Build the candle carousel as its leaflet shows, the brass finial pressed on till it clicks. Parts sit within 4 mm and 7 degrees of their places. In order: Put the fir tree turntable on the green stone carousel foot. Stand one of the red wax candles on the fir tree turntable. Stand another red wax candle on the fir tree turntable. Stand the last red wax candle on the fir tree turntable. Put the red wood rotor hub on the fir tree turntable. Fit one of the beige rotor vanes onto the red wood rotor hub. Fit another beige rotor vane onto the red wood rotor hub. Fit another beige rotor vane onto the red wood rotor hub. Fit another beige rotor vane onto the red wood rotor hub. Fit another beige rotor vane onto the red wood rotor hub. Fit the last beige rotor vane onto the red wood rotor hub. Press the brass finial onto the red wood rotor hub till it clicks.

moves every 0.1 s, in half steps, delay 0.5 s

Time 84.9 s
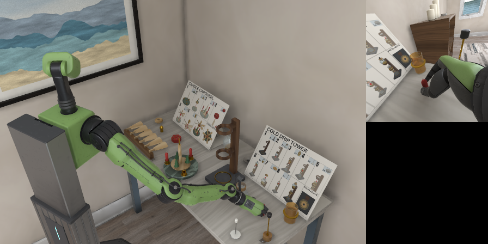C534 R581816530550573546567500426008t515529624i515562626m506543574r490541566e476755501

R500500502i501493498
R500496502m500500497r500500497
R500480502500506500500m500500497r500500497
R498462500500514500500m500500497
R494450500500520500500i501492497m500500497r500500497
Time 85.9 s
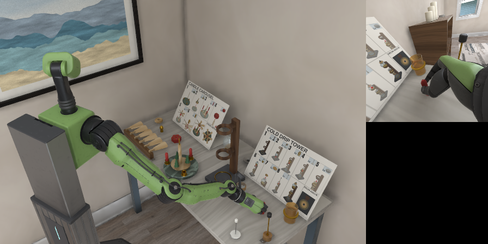C534 R581811530553573542562500422005t515531624i516559625m506543569r490541560e476753498

R409442532494498494500
R406452542494490496500
R404464548494482498500m500501499r500501500
R404474552496476502500
R406484556496472506500
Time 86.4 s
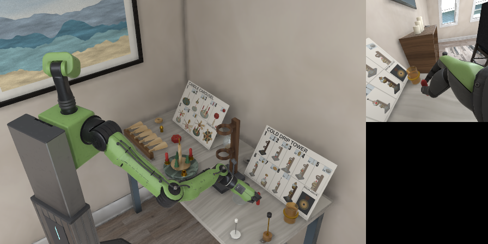C534 R569792530563572529547495412005t515531624i516558625m506544566r490542557e476745486

R409490558494468508500
R411498560495464512500
R415506562497462512500
R423510564499462512500
R429512563499462512500
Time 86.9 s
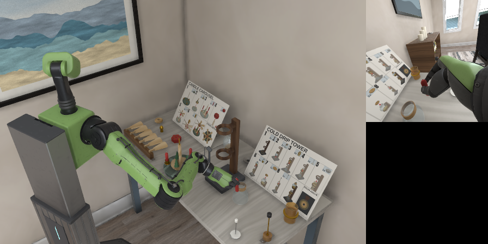C534 R544781542561572534558490419005t515531624i516559625m507545563r490543556e476737478

R433514563498462510500
R435516565500460508500
R439518569502460506500
R441520575504462506500
R442522581506462504500
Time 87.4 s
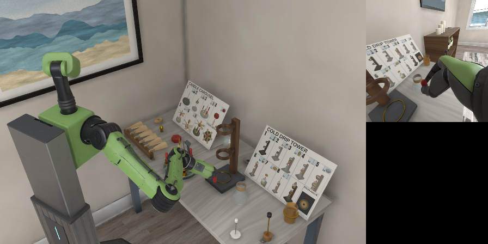C534 R522782558540578548581494442005t515531624i516559625m507545563r490543556e471743477

R442526585508462502500
R444530587510464500500
R444534585512468497500
R453540570510474498500
R466548550506482500500
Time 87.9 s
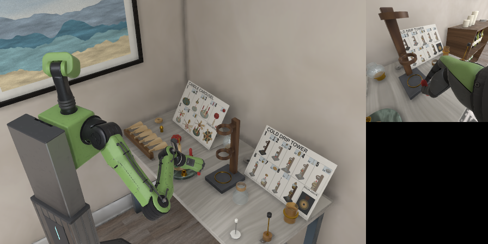C534 R505786577516579559596500473005t515531624i516559625m507545563r490543556e458762484

R481552527504488500500
R492550508
R498532498
R500512498500500500500
hold
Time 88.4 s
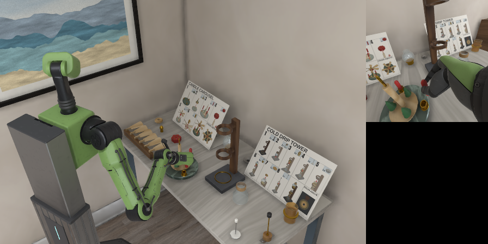C534 R491795598499574567600500502005t515531624i516559625m507545563r490543556e438778498

hold
R498506500502502502500
R498512498504502504500
R498514498
R500514500
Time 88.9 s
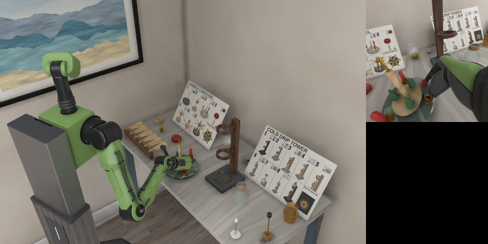C534 R489803600496573568600500506005t515531624i516559625m507545563r490543556e435779499

R500516500
R500518500
R500520500500498500500
R500520500
R500514498t499507498
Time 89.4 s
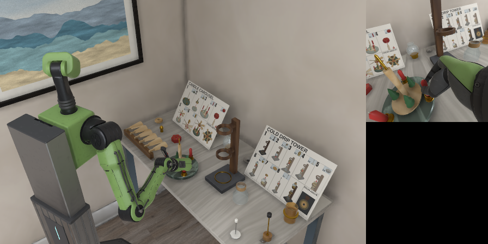C534 R489805600495572569600502505005t515531624i516559625m507545563r490543556e434779499

hold
hold
hold
Rt500504499i501496499
Rt501500500i500500501
